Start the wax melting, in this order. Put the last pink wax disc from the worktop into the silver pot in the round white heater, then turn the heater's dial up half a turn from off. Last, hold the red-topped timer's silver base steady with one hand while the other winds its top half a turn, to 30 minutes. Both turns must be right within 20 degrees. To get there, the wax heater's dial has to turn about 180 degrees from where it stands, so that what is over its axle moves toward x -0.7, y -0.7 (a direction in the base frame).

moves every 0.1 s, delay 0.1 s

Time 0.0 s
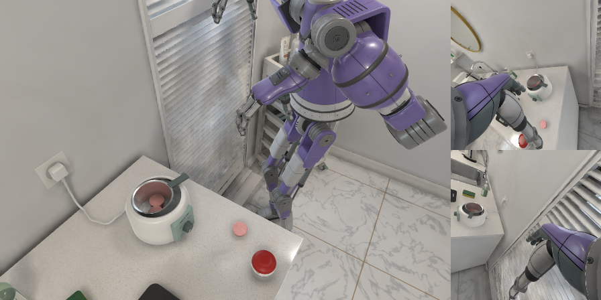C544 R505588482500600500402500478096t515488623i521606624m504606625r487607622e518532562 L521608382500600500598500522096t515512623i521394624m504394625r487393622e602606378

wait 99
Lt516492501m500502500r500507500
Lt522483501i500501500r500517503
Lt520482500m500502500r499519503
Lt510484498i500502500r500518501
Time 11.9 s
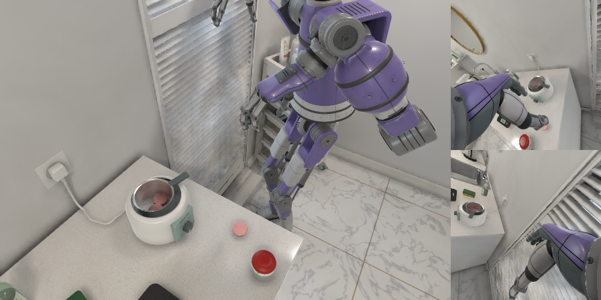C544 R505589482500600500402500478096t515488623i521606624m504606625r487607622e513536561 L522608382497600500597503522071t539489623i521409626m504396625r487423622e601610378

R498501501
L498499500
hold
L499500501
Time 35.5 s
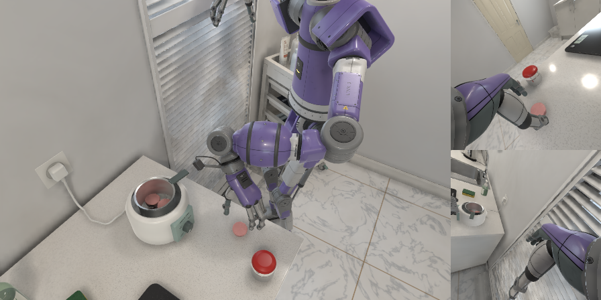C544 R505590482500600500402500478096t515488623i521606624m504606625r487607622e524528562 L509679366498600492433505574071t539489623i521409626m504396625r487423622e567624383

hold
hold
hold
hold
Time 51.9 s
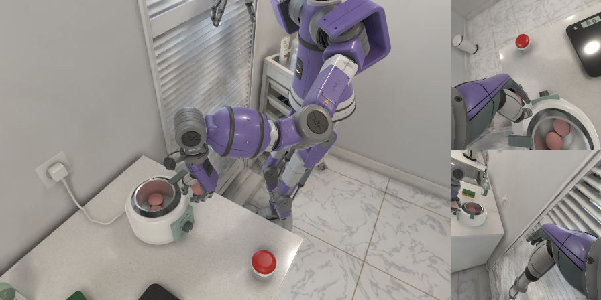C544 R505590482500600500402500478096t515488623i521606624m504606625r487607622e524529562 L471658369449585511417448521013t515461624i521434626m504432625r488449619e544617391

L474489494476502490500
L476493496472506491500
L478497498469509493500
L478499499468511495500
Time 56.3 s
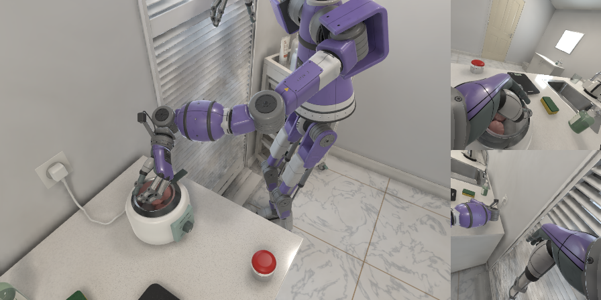C544 R505590482500600500402500478096t515488623i521606624m504606625r487607622e524529562 L441658369437551442433500574012t515461624i521434626m504432625r488450619e526624410

hold
hold
hold
hold
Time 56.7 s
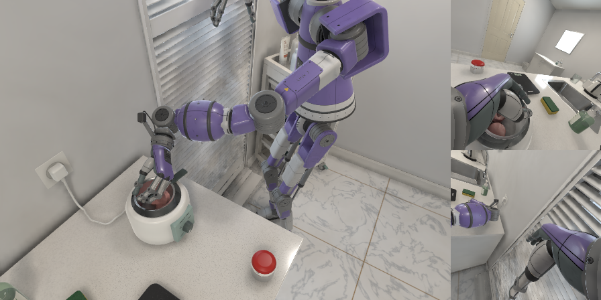C544 R505590482500600500402500478096t515488623i521606624m504606625r487607622e524529562 L441658369437551442432500574012t515461624i521434626m504432625r488450619e526624410

hold
hold
hold
hold
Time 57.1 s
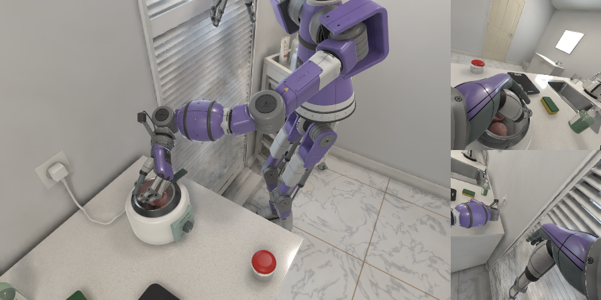C544 R505590482500600500402500478096t515488623i521606624m504606625r487607622e524529562 L441658369437551442432500574012t515461624i521434626m504432625r488450619e526624410

hold
hold
hold
hold
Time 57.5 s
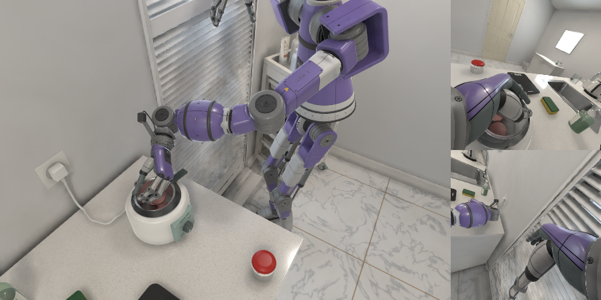C544 R505590482500600500402500478096t515488623i521606624m504606625r487607622e524529562 L441658369437551442432500574012t515461624i521434626m504432625r488450618e526624410

hold
hold
hold
hold
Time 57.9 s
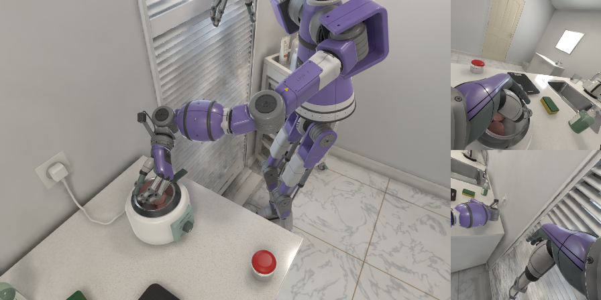C544 R505590482500600500402500478096t515488623i521606624m504606625r487607622e524529562 L441658369437551442432500574012t515461624i521434626m504432625r488450618e526624410

hold
hold
hold
hold
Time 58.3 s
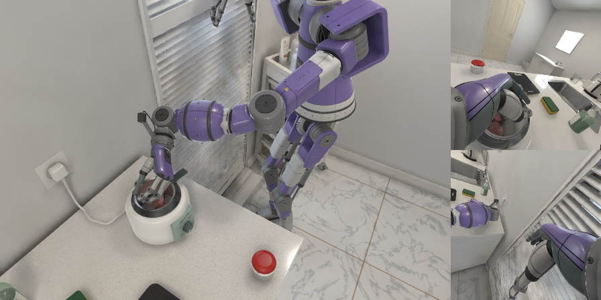C544 R505590482500600500402500478096t515488623i521606624m504606625r487607622e524529562 L441658369437551442432500574012t515461624i521434626m504432625r488450618e526624410

hold
hold
hold
hold
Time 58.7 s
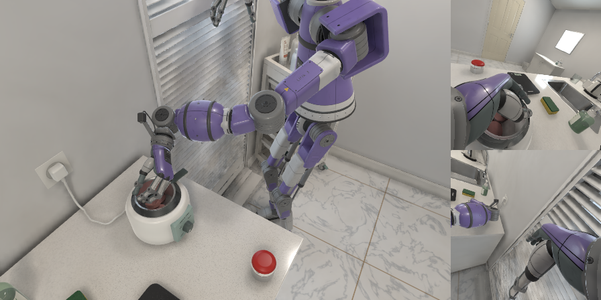C544 R505590482500600500402500478096t515488623i521606624m504606625r487607622e524529562 L441658369437551442432500574012t515461624i521434626m504432625r488450618e526624410

hold
hold
hold
hold
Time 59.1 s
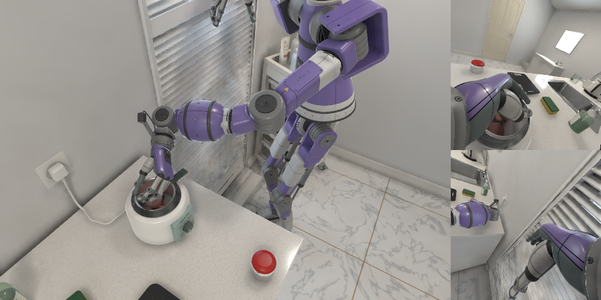C544 R505590482500600500402500478096t515488623i521606624m504606625r487607622e524529562 L441658369437551442432500574012t515461624i521434626m504432625r488450618e526624410

hold
hold
hold
hold
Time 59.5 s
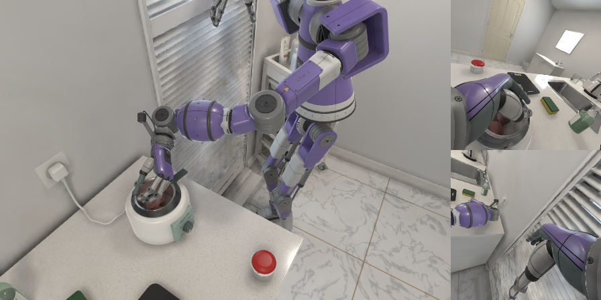C544 R505590482500600500402500478096t515488623i521606624m504606625r487607622e524529562 L441658369437551442432500574012t515461624i521434626m504432625r488450618e526624410

hold
hold
hold
hold
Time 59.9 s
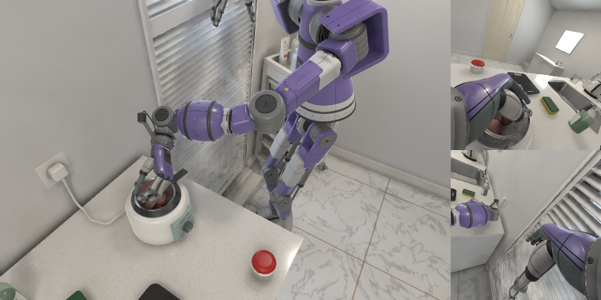C544 R505590482500600500402500478096t515488623i521606624m504606625r487607622e524529562 L441658369437551442432500574012t515461624i521434626m504432625r488450618e526624410

hold
hold
hold
hold
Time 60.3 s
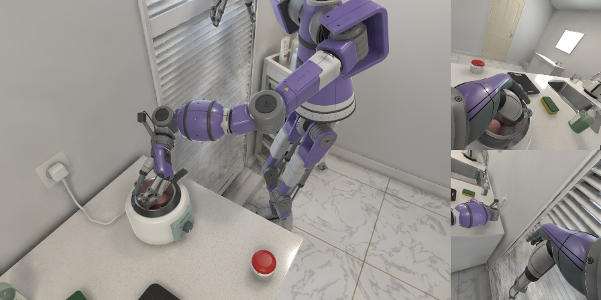C544 R505590482500600500402500478096t515488623i521606624m504606625r487607622e524529562 L441658369437551442432500574012t515461624i521434626m504432625r488451618e526624410

hold
hold
hold
hold
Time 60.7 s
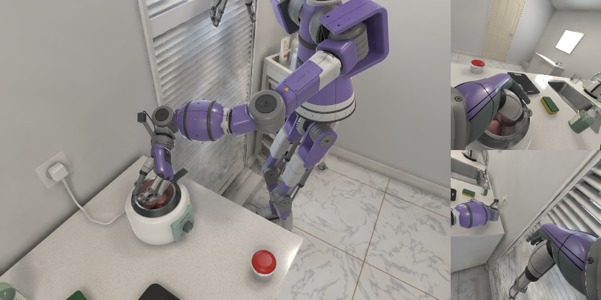C544 R505590482500600500402500478096t515488623i521606624m504606625r487607622e524529562 L441658369437551442432500574012t515461624i521434626m504432625r488450618e526624410

hold
hold
hold
hold
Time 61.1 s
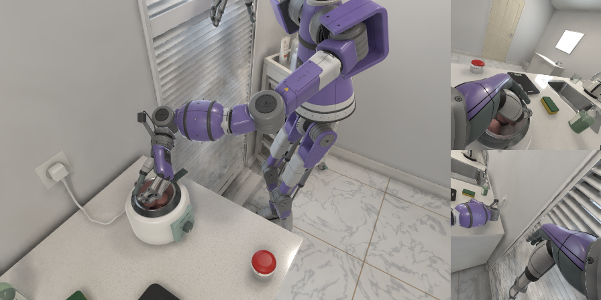C544 R505590482500600500402500478096t515488623i521606624m504606625r487607622e524529562 L441658369437551442432500574012t515461624i521434626m504432625r488450618e526624410

L503490499501501500500
L507479498502504499500e514499482
L514472492505511497500
L522472487508518494500
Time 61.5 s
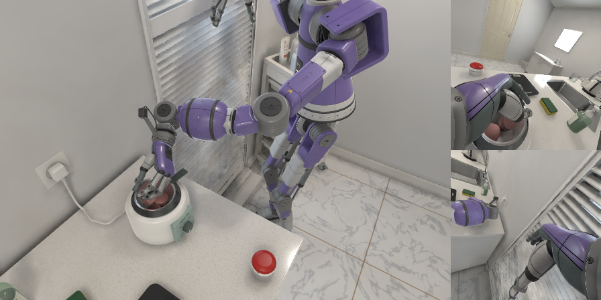C544 R504590482500600500402500478096t515488623i521606624m504606625r487607622e524528562 L443652368434554448438499578012t515461624i521434626m504432625r488450618e532623403

L529482481511525491500
L532491478513530490500
L530498480513530490500
L526497482512528491500
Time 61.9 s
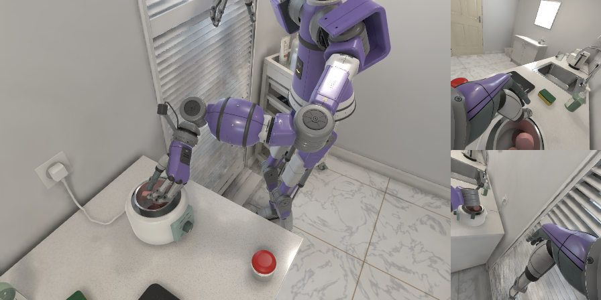C544 R505590482501600500402501478096t515488623i521606624m504606625r487607622e524528562 L455647362429569485470490595012t515461624i521434626m504433625r488450618e556617384

L520498486510522493500
L514499490507515496500
L508500494504508498500
L503499497501503499500
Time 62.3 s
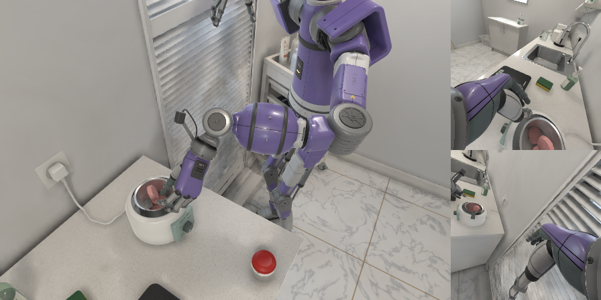C544 R505590482500600500402501478096t515488623i521606624m504606625r487607622e524528562 L462647358433574509493482598012t515461624i521434626m504433625r488450618e567612379

hold
hold
hold
hold
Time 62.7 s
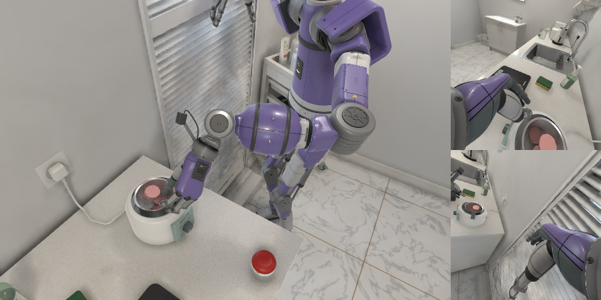C544 R505590482500600500402500478096t515488623i521606624m504606625r487607622e524528562 L462647358434575509493482598012t515461624i521434626m504433625r488450618e567611379

hold
hold
hold
hold
